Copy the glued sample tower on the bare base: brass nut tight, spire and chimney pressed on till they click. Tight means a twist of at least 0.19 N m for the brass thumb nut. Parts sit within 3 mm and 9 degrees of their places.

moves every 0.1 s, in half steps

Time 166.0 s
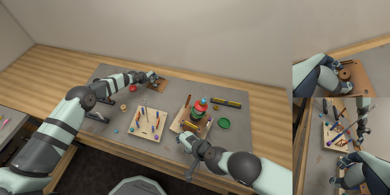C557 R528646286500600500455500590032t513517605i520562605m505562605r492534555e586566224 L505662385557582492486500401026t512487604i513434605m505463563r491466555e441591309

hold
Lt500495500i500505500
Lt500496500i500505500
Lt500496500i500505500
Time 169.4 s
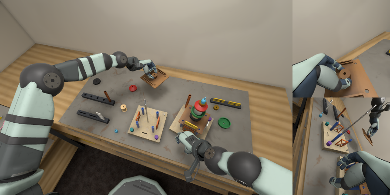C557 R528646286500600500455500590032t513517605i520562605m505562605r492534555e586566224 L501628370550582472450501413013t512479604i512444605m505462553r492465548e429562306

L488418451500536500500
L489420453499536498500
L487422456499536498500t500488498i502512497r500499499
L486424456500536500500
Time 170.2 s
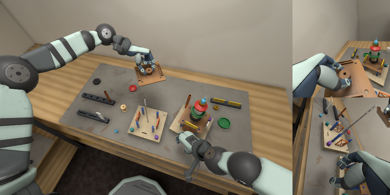C557 R528646286500600500455500590032t513517605i520562605m505562605r492534555e586566224 L496600349529582451413501450013t512479605i513444605m505462553r492464547e420553302

L493486446499532498500
L493494446499532498500
L492498444500534500500
L492500444500534500500
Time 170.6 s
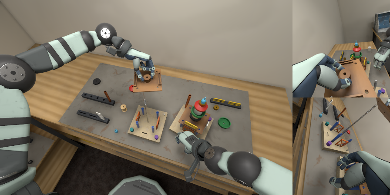C557 R528646286500600500455500590032t513517605i520562605m505562605r492534555e586566224 L494599338517582446404502472013t512479605i513444605m505462553r492464547e419553302

L494500443500532500500
L494500443500532500500
L495502445500530500500
L495506452498524501500
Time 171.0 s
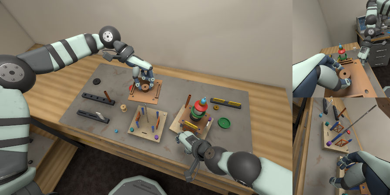C557 R528646286500600500455500590032t513517605i520562605m505562605r492534555e586566224 L493599326505582443400502495013t512479605i513444605m505462553r492464547e420552302

L496510464500516500500
L495512474500506500500
L496510485
L497506490
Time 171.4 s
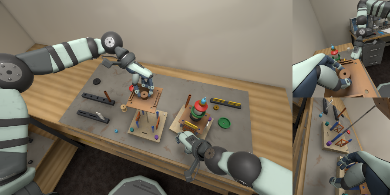C557 R528646286500600500455500590032t513517605i520562605m505562605r492534555e586566224 L492601321501582443400502501013t512479605i513444605m505462553r492464547e420550300

L498504494
hold
hold
hold
L497500497499500502500
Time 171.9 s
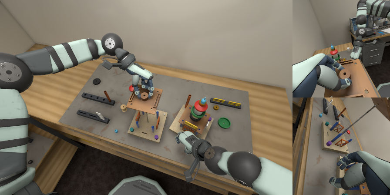C557 R528646286500600500455500590032t513517605i520562605m505562605r492534555e586566224 L492602320501582443400502501013t512479605i513444605m505462553r492464547e420550300

L496502495498498507500
hold
L499502496
L499504498
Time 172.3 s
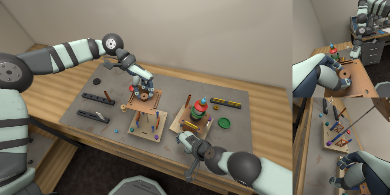C557 R528646286500600500455500590032t513517605i520562605m505562605r492534555e586566224 L492603320499581442400499500013t512479605i513444605m505462553r492464547e421550300

L498506499
hold
hold
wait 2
L498502499
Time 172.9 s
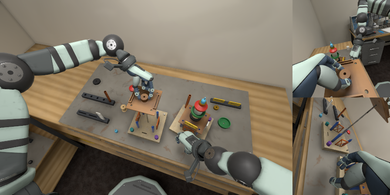C557 R528646286500600500455500590032t513517605i520562605m505562605r492534555e586566224 L492604320499581442400499500013t512479605i513444605m505462553r492464547e421550300

hold
L497504497
L499504496
L499504496
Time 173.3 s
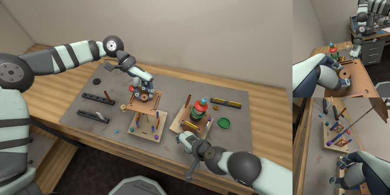C557 R528646286500600500455500590032t513517605i520562605m505562605r492534555e586566224 L492604320499581442400499500013t512479605i513444605m505462553r492464547e421550300

L499504496t502488497i502511497
L497504497
hold
hold
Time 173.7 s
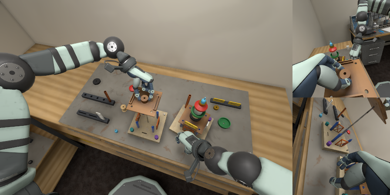C557 R528646286500600500455500590032t513517605i520562605m505562605r492534555e586566224 L492605320499581442400499500013t512478605i513444605m505462553r492464547e421550300

hold
L497502497
L498506499
L498510499
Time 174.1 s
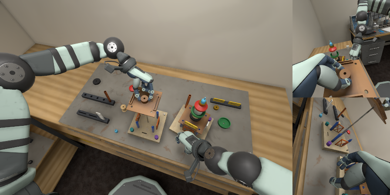C557 R528646286500600500455500590032t513517605i520562605m505562605r492534555e586566224 L492606320499581442400499500013t512478605i513443605m505462553r492464547e422550300

L498512499
L499514498
L499516498
L498518499
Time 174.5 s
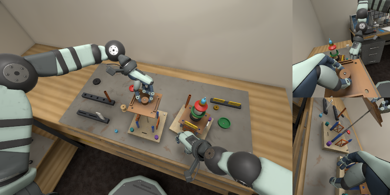C557 R528646286500600500455500590032t513517605i520562605m505562605r492534555e586566224 L492609320499581442400499500013t512478605i513443605m505462553r492464547e422551301

L496516499
L496514499
L498512499
L498508499
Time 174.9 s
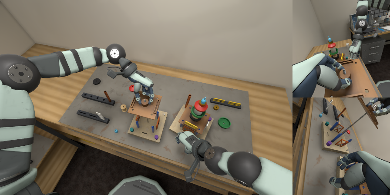C557 R528646286500600500455500590032t513517605i520562605m505562605r492534555e586566224 L492612320499581442400499500013t513478605i513443605m505462553r492464547e423552301

hold
hold
hold
L497502497
L499506496
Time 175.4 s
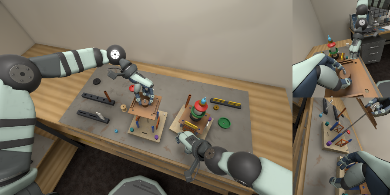C557 R528646286500600500455500590032t513517605i520562605m505562605r492534555e586566224 L492613320499581442400499500013t513478605i513443605m505462553r492464547e423552302

L497514497
L497520497
L497526497
L497530497
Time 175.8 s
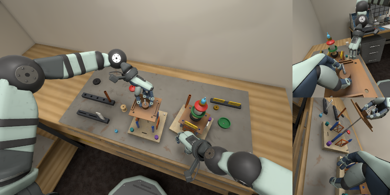C557 R528646286500600500455500590032t513517605i520562605m505562605r492534555e586566224 L492618320499581442400499500013t512478605i513443605m505462553r492464547e424553302

L498532499
L498532501
L498528501
L499522498
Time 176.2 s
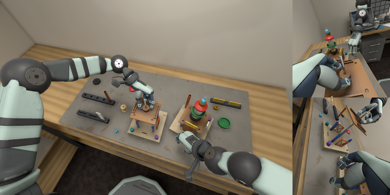C557 R528646286500600500455500590032t513517605i520562605m505562605r492534555e586566224 L492625320499581442400499500013t513478605i513443605m505462553r492464547e426556304

L499516498
L499512498
hold
hold
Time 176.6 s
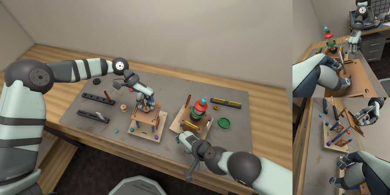C557 R528646286500600500455500590032t513517605i520562605m505562605r492534555e586566224 L492627320499581442400499500013t513478605i513443605m505462553r492464547e427558304

L499498498
hold
L499500498
L499504496
L499510496
L497518497
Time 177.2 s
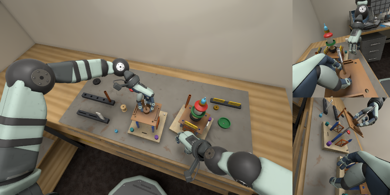C557 R528646286500600500455500590032t513517605i520562605m505562605r492534555e586566224 L492628320499581442400499500013t513478605i513443605m505462553r492464547e427558304

L498524499
L498528499
L497528497
L496526495
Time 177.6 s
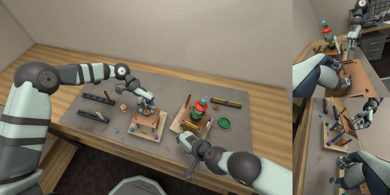C557 R528646286500600500455500590032t513517605i520562605m505562605r492534555e586566224 L492634320499581442400499500013t513478605i513443605m505462553r492464547e429561305

L495522495
L497516497
L499510496
hold
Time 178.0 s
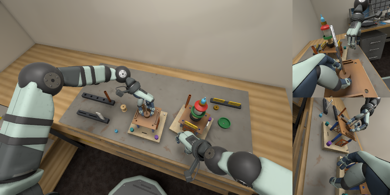C557 R528646286500600500455500590032t513517605i520562605m505562605r492534555e586566224 L492638320499581442400499500013t512478605i513443605m505462553r492464547e429563306

hold
hold
L499504496
L499506498
L498508499
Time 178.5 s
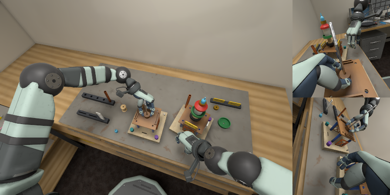C557 R528646286500600500455500590032t513517605i520562605m505562605r492534555e586566224 L492639320499581442400499500013t512478605i513443605m505462553r492464547e430563306

L498506499
L499506498
L499504498t503488497
L499504498
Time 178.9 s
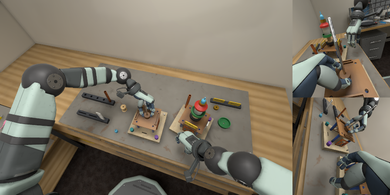C557 R528646286500600500455500590032t513517605i520562605m505562605r492534555e586566224 L492640320499581442400499500013t513478605i513443605m505462553r492464547e430564307

L499504498
hold
hold
hold
L498500499
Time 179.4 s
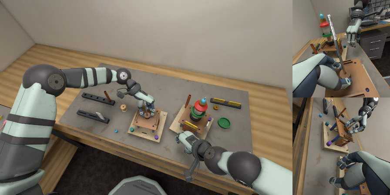C557 R528646286500600500455500590032t513517605i520562605m505562605r492534555e586566224 L492641320499581442400499500013t514478605i513443605m505462553r492464547e430565307

L498504499
hold
L498504499
Lt500488497
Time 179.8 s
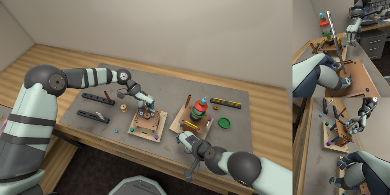C557 R528646286500600500455500590032t513517605i520562605m505562605r492534555e586566224 L492642320499581442400499500013t514478605i513443605m505462553r492464547e430565307

L496502499
hold
L498500499
hold
hold
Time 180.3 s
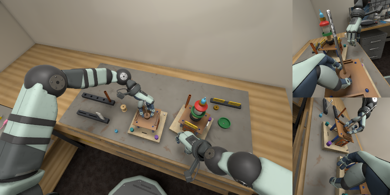C557 R528646286500600500455500590032t513517605i520562605m505562605r492534555e586566224 L492642320499581442400499500013t513478605i513443605m505462553r492464547e430566307

L498500499500502500500
L497500497500504500500t500491498i500509498
Lt500497499i500503499
Lt500501500i500499500
hold
